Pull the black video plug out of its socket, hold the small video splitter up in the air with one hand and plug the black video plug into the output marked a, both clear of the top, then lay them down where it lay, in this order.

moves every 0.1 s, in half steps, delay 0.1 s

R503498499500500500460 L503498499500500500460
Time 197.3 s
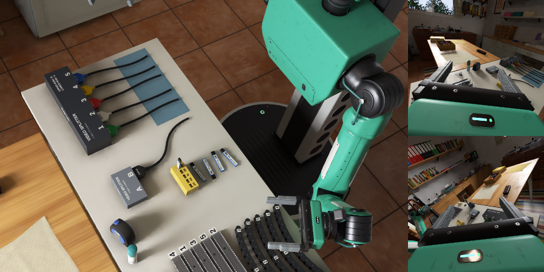C558 R461767517479507402406528522110e523818626 L568789367400507503504508600110e636860418

R504502493502498501460 L501500503487500499460
R504510480505496503460 L496502507468500496460
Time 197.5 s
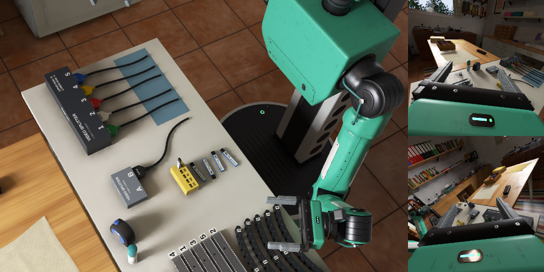C558 R461767517480507402406528522085e523818626 L568789367400507503504508600100e636860418

R507518463510494506468 L491504511440502492467
R509526450517492507500 L488506514415506487500
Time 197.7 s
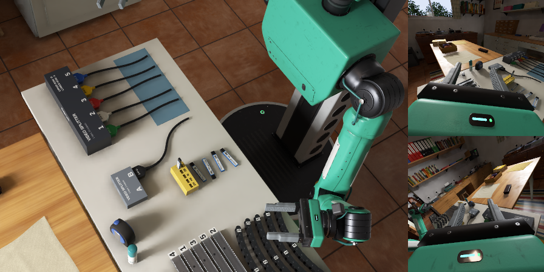C558 R461769514481509402406526521046e522817626 L568789368400509502504523597060e637860418

R510530444518490508500 L483506518401508484500
R510530444518490508500 L481506522400510483500e539490476
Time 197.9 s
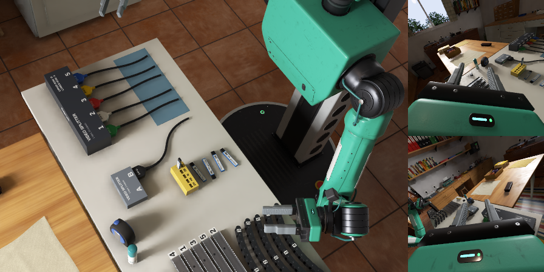C558 R462772509484515402404522519042e519814625 L566790370401515500508553584056e641860416

R509530443518490508500 L476508528400514483500e538488473
R509530443518490508500 L474508531398518482500e542484466
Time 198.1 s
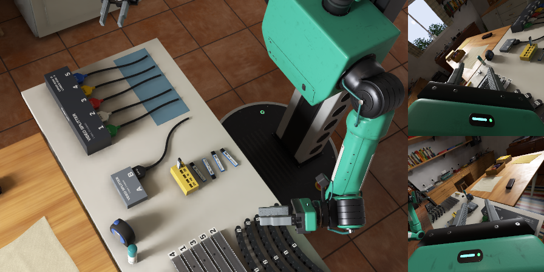C558 R462775503487521403403518517042e515811624 L563791372402521497515579559056e645859413

R510532441517488507500 L469510535399520480500e542478457
R511530442516488509500 L467510539402522480500e538472452
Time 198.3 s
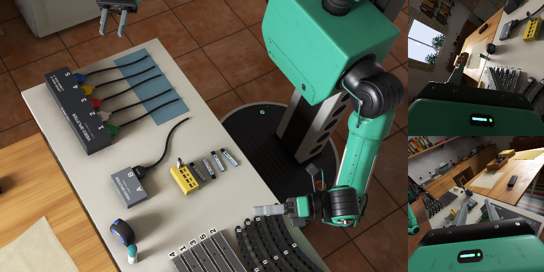C558 R463779497490527404402515515042e511809621 L560792376404526495524594526056e650857410

R511530442517486510500 L461510545402526478500e531464444
R510530444518486508500 L457510549403528476500e520456435
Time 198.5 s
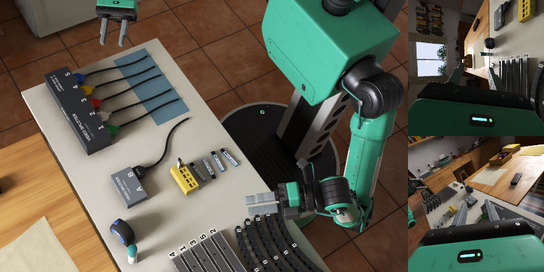C558 R464782491493532406401511511042e507809616 L556793380405532493532594489056e654855405

R510530444517488507500 L453510552404532474500e509448427
R508530445517488507500 L455512553407534474500e497438423
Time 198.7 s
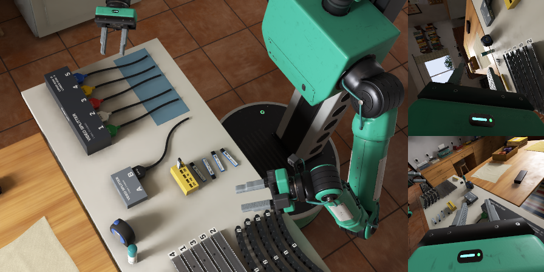C558 R465786485497538408400508506042e503810610 L551795385408537490537581454056e656850398

R509530446516486509500 L455512553408536472500e482434421
R510530444517486507500 L455512553409540470500e462432424
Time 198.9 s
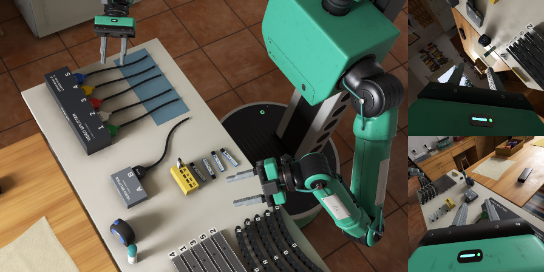C558 R465789479500544410400505502042e499811604 L546796391410542488537557427056e656844390

R510530444515486506500 L452510553412542469500
R509530446515486506500 L452510553412546469500
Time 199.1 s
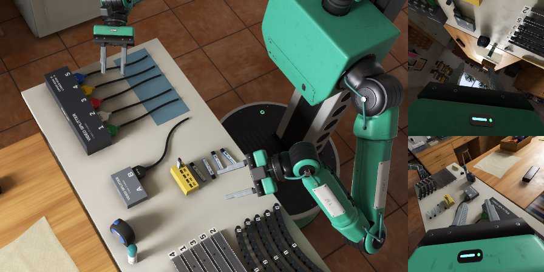C558 R466792473504549413400503497042e496811597 L541798396413548486529526408056e653837382

R509530446514484508500 L454510554413548468500
R509528446514484508500 L454510554415550467500
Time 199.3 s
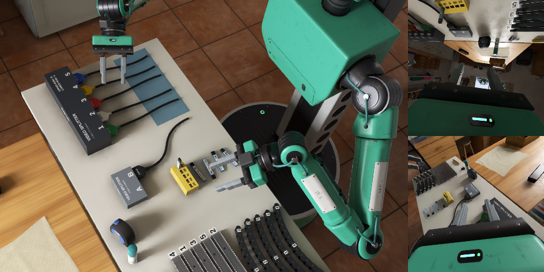C558 R467796467507554416400501492042e494811590 L536799402416552484514492401056e646830376

R509530446515486506500 L454508554418552466500
R509530446515486506500 L454510554419554464500
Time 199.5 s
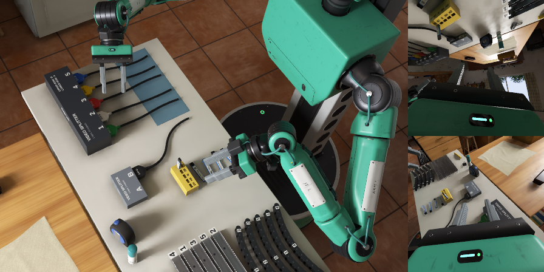C558 R467799461511558419401499486042e491811584 L531800407420557481494462408056e638823371

R509530448515484506500 L454512554423556462500
R509530448515484506500 L452512553424560460500
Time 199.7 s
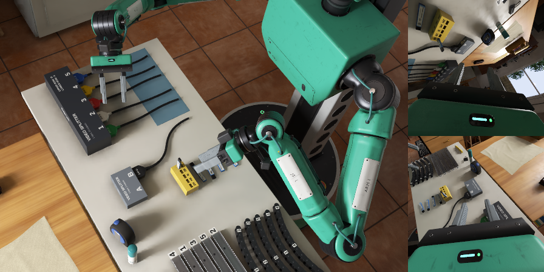C558 R468803455514562423402498481042e489811577 L526802413424562479471439426056e628817369

R510532449515484506500 L453516552426562461500
R510532449515484506500 L454520550428564460500
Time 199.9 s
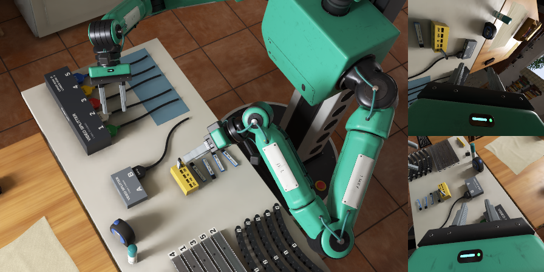C558 R469806450517567428403497475042e488810570 L521803418429566477448428453056e617810368

R509534450513484505500 L455524548431564459500
R511534451513482505500 L454528545434566459500
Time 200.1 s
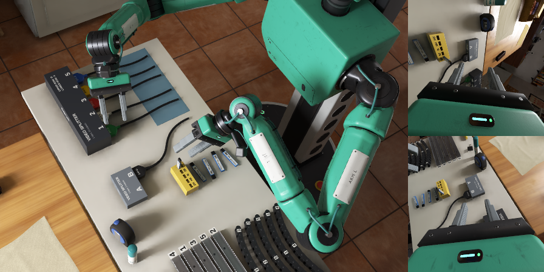C558 R470810444520571432405497469042e487809563 L516806423433570475431429486056e608803369

R513538452513482505500 L455536544436570458500
R511538451513482505500 L456544538439572457500
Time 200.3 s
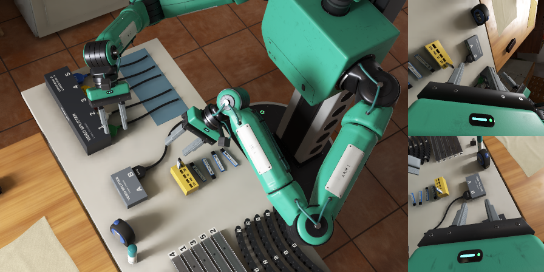C558 R471814439523574437407497462042e486808557 L511810428438574473422441520056e600797370

R512540454512484502500 L461552529444570457500
R513542457511486501500 L463556521451564461500
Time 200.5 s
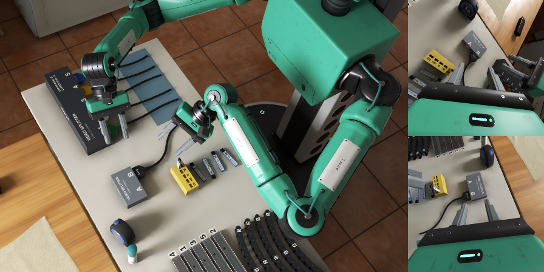C558 R471818434526578443410498456042e486807550 L506815431443577472423461551056e593791372

R513544464510488503500 L472556514461556467500
R511538472507490504500 L478550506471544475500
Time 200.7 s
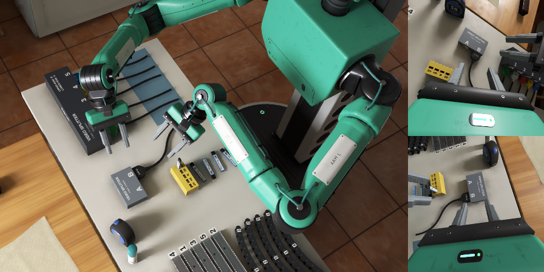C558 R473823430529580447412499452042e487807544 L502821433448580471433482572056e588787375

R511532481505492503500 L487542499480530482500
R507524488 L492532498487518490500
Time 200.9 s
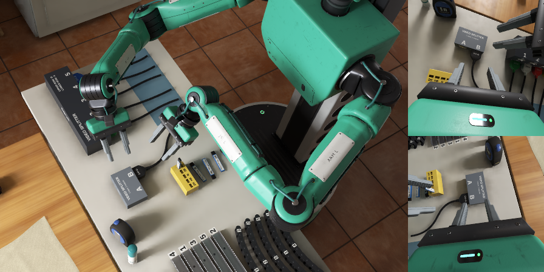C558 R473827427530581450414500449042e488807539 L500827433450581470443495582056e585785376

R506516494 L497518498
L500506500498502499500
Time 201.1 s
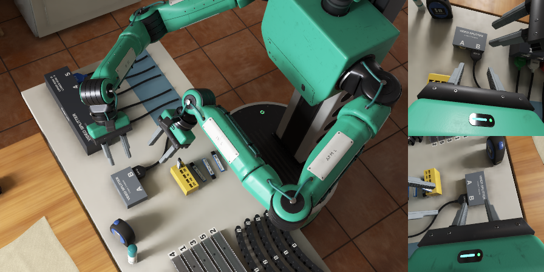C558 R474830426530582451415500448042e488807538 L499830433451582469447500585056e584785377

hold
hold
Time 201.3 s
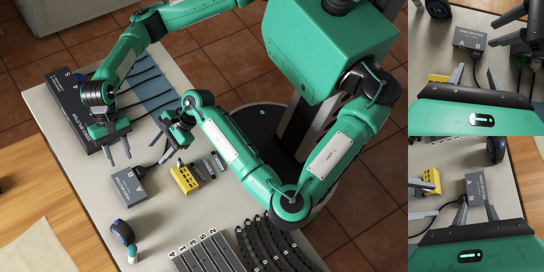C558 R474830426530582451415500448042e488808537 L499830433451582469447501585056e584786377

L502498501
hold
hold
R502496501 L503496502
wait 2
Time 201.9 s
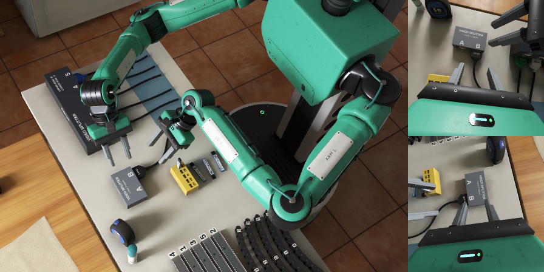C558 R474830426530582451415500448042e488808538 L499830433451582469447500585056e584786377

hold
R506504494 L494510494500502500500
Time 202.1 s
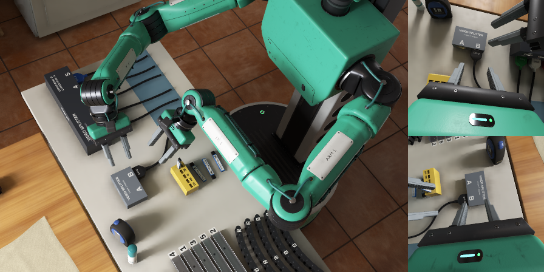C558 R474830426530582451415500448042e488808538 L499830433451582469447500585056e584785377

R508512486 L484522487500504500500
R512522479 L477536480
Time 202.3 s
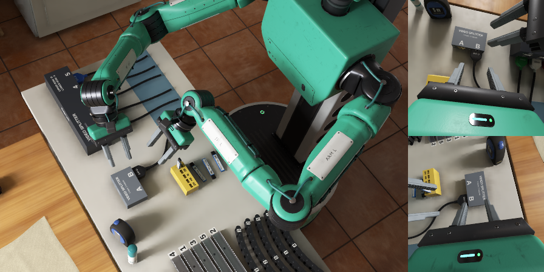C558 R475831425530582451415500448042e488808537 L498831432451582470448500585056e585786377

R511526476 L473544478502502501500
R513530477 L471550482
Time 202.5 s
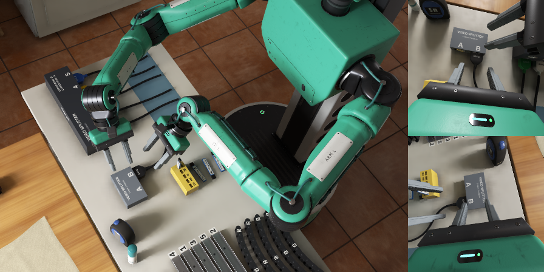C558 R476833423530582451415500448042e489808536 L495836430451582470449500586056e585787377

R512530482e514518478 L473548483
R513526484 L476540486
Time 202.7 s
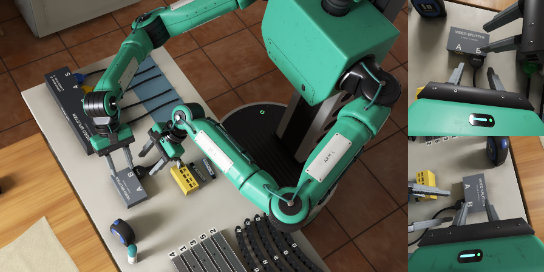C558 R476837420530582451415500448042e490810534 L492841428451582471449500586056e585790378

R511520488 L483532490
R507512492 L488520493
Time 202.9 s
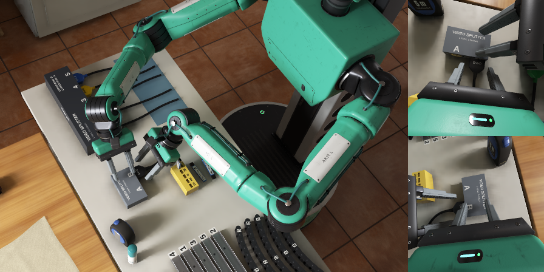C558 R478839418530582451415500448042e492812532 L490845427451582471449500586056e585792379

R505508496 L491514495
R504502497 L497506498
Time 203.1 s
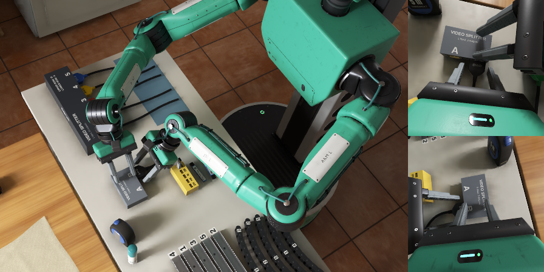C558 R478841418530582451415500448042e492812531 L488847426451582471449500586056e585793379

hold
hold
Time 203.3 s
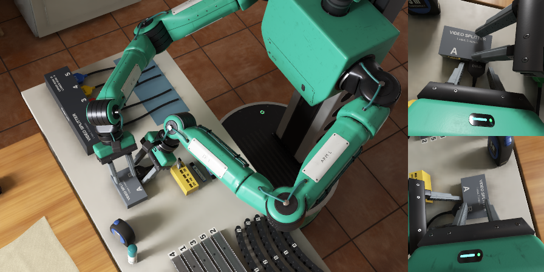C558 R478841418530582451415500448042e492812531 L488848426450582471449500586056e584794379

hold
R503504499 L502498501500500500460
R502508501 L502498501500500500460
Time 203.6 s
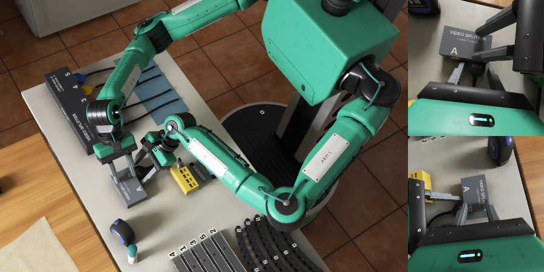C558 R478841418530582451415500448042e492812531 L488848426450582471449500586056e584794379

R502514501 L502498501500500500460
R502518501 L501498498500500500490
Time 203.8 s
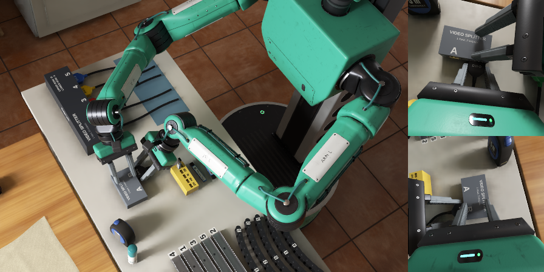C558 R478841417530581450415499448042e493812531 L488848426450582471449500586039e584794379

R502520501 L501498498500500500490
R502522501 L501498498500500500490
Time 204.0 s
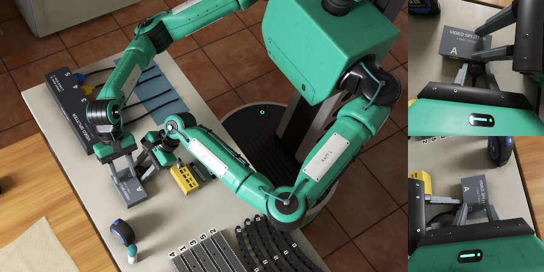C558 R478841417530581450415499448042e493813531 L488848426451582471449500586039e584794379

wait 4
R502526501 L504498500
R502528501 L506498501
L511498504
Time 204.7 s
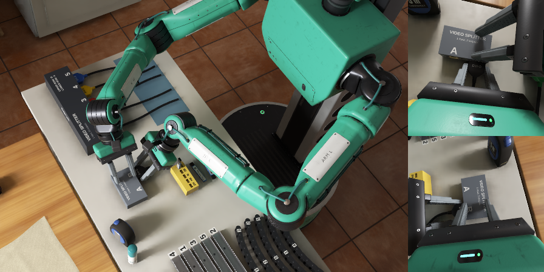C558 R478841417530581450415499448042e493813531 L488848426450582471449500586039e584794379

L516498509
L521498512
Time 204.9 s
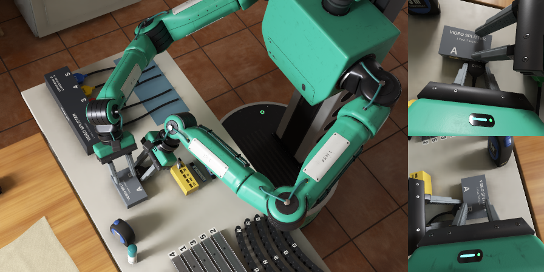C558 R478841417530581449415499448042e493813531 L488848426450582471450500586039e585794379

L523496513
R502524501 L524488514
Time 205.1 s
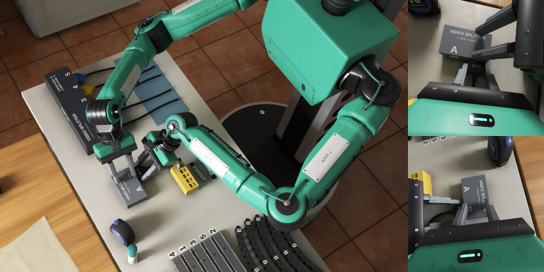C558 R478841417531581449415500448042e493813531 L489848426450581471450500586039e585794379

R502518501 L516478509
R503508499 L514468508
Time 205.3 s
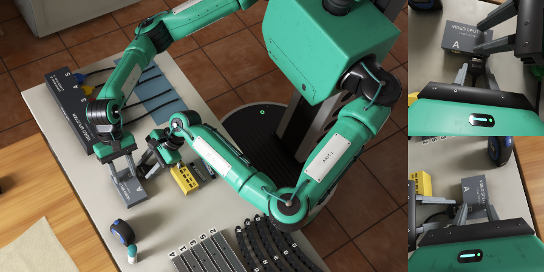C558 R478841417530581450415499448042e493813531 L492847428450582471449500586039e586794379

R503498499 L514456508
R503492499 L516450509
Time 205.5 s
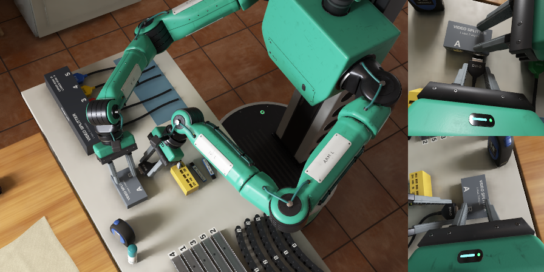C558 R478841417530581450415500448042e493813531 L493844429451582471449500586039e586792378

R503488499 L517450510
L516458509
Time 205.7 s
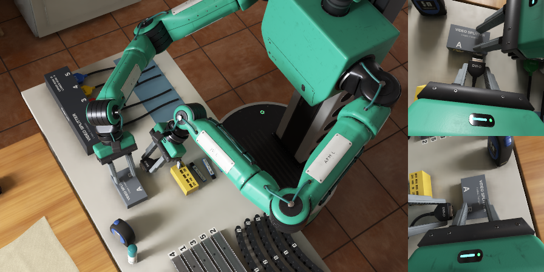C558 R478841417530582451415500448042e492812531 L495839429450582471449500586039e586790377

R503494504 L511466509
R501498503 L507482504
